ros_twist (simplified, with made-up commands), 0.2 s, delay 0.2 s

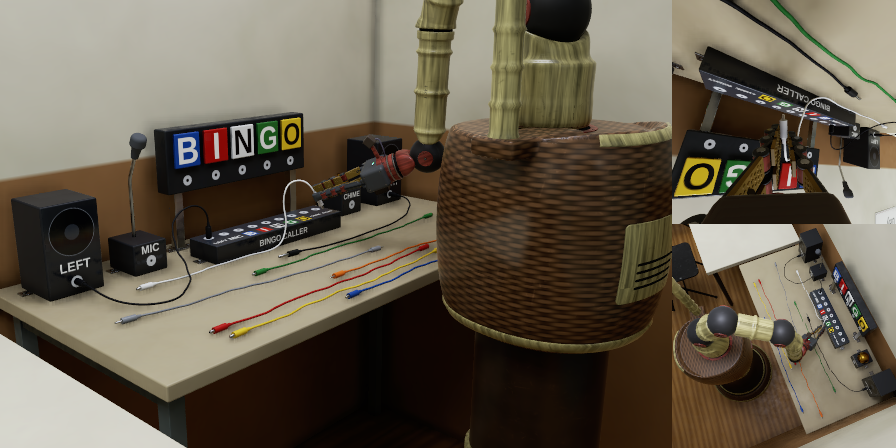R 640 1 905, 76 52 -39, -62 76 -21, 10. Base. Camera -696 1089 1308, 73 -62 -27, -65 -76 0

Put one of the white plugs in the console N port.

twist: {linear: {x: 0.128, y: 0.119, z: -0.051}, angular: {x: 0.52, y: -0.29, z: -0.38}}
gripper: {position: 0.000}
cmd_vel: {linear: {x: 0.000, y: 0.000}, angular: {z: 0.00}}
